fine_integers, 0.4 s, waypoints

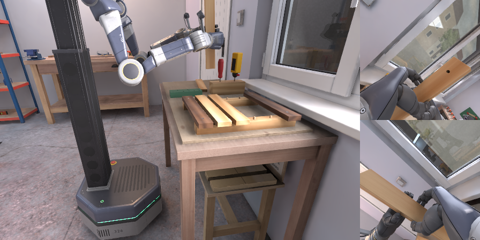R 567 -13 1074, 4 100 -4, 100 -4 7, 43, tips 15 14 124, 24 72 126, 6 72 125, -10 41 58, -21 41 52. L 565 8 1118, -1 -100 0, -100 1 -8, 51, tips 16 -11 125, 23 -78 126, 6 -77 126, -10 -43 56, -22 -42 51. Base. Camera 249 -1036 1065, 13 91 -39, 99 -15 -2
56681,-1344,107392,-12393,-12749,-12692,4279,1516,1402,12420,2364,7194,12553,635,7168,12523,-960,4088,5752,-2149,4061,5242,56549,824,111771,11655,-12676,12637,5095,1619,-1137,12475,2333,-7752,12554,576,-7712,12554,-1029,-4286,5604,-2208,-4209,5097,0,0,0

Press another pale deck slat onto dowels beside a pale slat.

56662,-1349,107435,-12387,-12751,-12703,2783,1699,3338,12112,2255,6079,12326,555,6260,12306,-1060,4177,5676,-2146,4150,5061,56532,786,111755,11651,-12685,12631,6064,1520,-881,12476,2334,-8474,12551,575,-8428,12548,-1015,-4103,6188,-2090,-3959,5638,2,-2,2
